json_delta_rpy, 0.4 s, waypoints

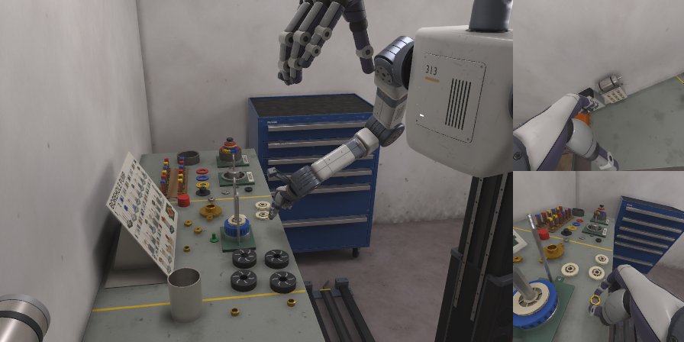R 279 -533 879, 40 -17 -90, -39 -92 0, 8, tips 15 30 125, 15 62 126, 6 45 65, -10 42 58, -22 41 52. L 530 191 1496, 0 0 -100, -100 0 0, 96, tips 15 12 123, 21 -106 124, 4 -106 125, -13 -107 122, -28 -104 102. Base. Camera 823 665 1589, -35 -85 -39, -92 38 -1

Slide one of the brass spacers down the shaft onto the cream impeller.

{"right": {"position": {"x": 87.9, "y": -2.3, "z": 129.2}, "rotation": {"roll": 0.1, "pitch": -0.4, "yaw": 7.5}, "grip": 0.00, "thumb": {"thumb_x": 0.3, "thumb_y": 8.0, "thumb_z": -2.0}, "index": {"index_x": 1.1, "index_y": -8.4, "index_z": -2.3}, "middle": {"middle_x": 0.0, "middle_y": 0.0, "middle_z": -0.2}, "ring": {"ring_x": -0.2, "ring_y": -0.5, "ring_z": 0.1}, "little": {"little_x": 0.8, "little_y": -0.8, "little_z": 0.7}}, "left": {"position": {"x": 0.3, "y": 0.0, "z": 0.3}}, "base": {"forward": 0.0, "left": -0.1, "turn_left": 0.0}}
